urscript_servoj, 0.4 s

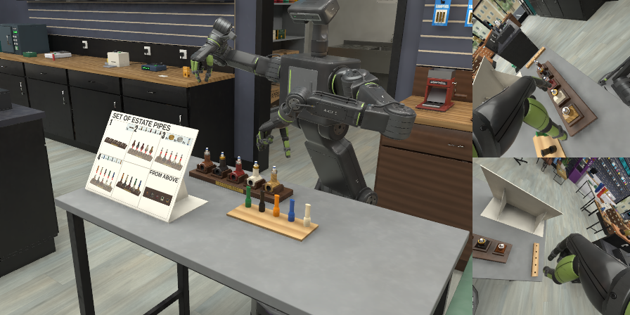R joints 110 72 -70 128 -92 96 -126, 382 -277 353, 0 0 -100, 100 0 0, 6, tips 15 32 124, 15 62 125, 7 44 74, -10 40 66, -21 39 59. L joints 68 65 -66 125 101 -66 -25, 356 161 169, -1 1 -100, -16 99 1, 96, tips 15 12 123, 24 -106 124, 7 -105 126, -10 -41 66, -21 -39 60. Torso joints 471. Base. Camera 1250 1250 642, -53 -78 -34, -83 56 1
servoj([1.9133, 1.2650, -1.2234, 2.2303, -1.6068, 1.6743, -2.1939]) # right
rq_move(239) # right
set_thumb([0.015, 0.032, 0.124]) # right
set_index([0.015, 0.062, 0.125]) # right
set_middle([0.007, 0.044, 0.074]) # right
set_ring([-0.010, 0.040, 0.066]) # right
set_little([-0.021, 0.039, 0.059]) # right
servoj([1.1943, 1.1360, -1.1443, 2.1792, 1.7590, -1.1451, -0.4416]) # left
rq_move(0) # left
set_thumb([0.015, 0.012, 0.123]) # left
set_index([0.024, -0.106, 0.124]) # left
set_middle([0.007, -0.105, 0.126]) # left
set_ring([-0.010, -0.041, 0.066]) # left
set_little([-0.021, -0.039, 0.060]) # left
set_torso([0.471])
set_base([0.000, 0.000, 0.0000])

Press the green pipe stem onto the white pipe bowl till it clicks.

servoj([1.9126, 1.2639, -1.2241, 2.2289, -1.6077, 1.6738, -2.1944]) # right
rq_move(240) # right
set_thumb([0.015, 0.031, 0.124]) # right
set_index([0.015, 0.062, 0.126]) # right
set_little([-0.021, 0.040, 0.059]) # right
servoj([1.2313, 1.0718, -1.1098, 2.0527, 1.8690, -1.2581, -0.6142]) # left
rq_move(84) # left
set_thumb([0.015, -0.011, 0.124]) # left
set_index([0.023, -0.084, 0.125]) # left
set_middle([0.006, -0.086, 0.125]) # left
set_ring([-0.010, -0.041, 0.065]) # left
set_little([-0.021, -0.039, 0.059]) # left
set_base([0.000, 0.000, -0.0003])
